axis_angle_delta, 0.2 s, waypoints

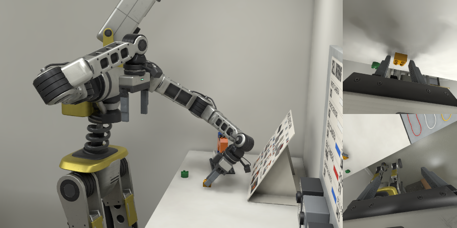R 270 -240 370, 0 0 -100, 0 -100 0, 110. L 356 211 23, -60 -13 -79, 22 -98 0, 50. Base. Camera 958 -1530 687, -39 89 -21, 91 41 1

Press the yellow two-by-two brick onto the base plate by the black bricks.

right position: 0.0 0.0 0.0
left position: 0.0 0.0 0.0; rotation: 0.95 -0.32 0.00 0.5; gripper: 2.0
base: 0.0 0.0 0.0
